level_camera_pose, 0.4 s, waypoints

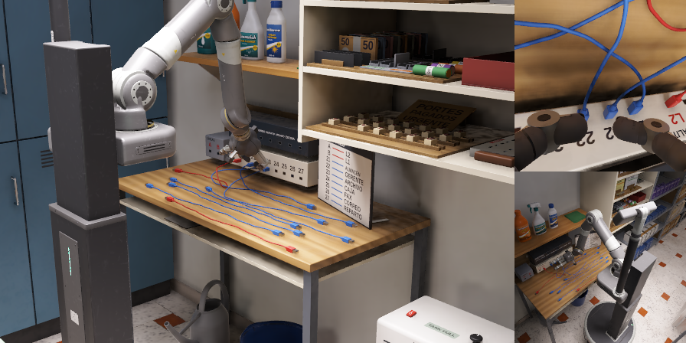R -19 652 2398, 19 75 63, -75 -30 59, 22, tips 0 -24 158, 30 124 157, 0 22 160, -30 124 157. Camera 1544, 0 27 96, 100 0 0
R495663850519575563425470559022t500500500i500500500m500500500r500500500

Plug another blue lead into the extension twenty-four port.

R484662845496578563405477523022r500501500
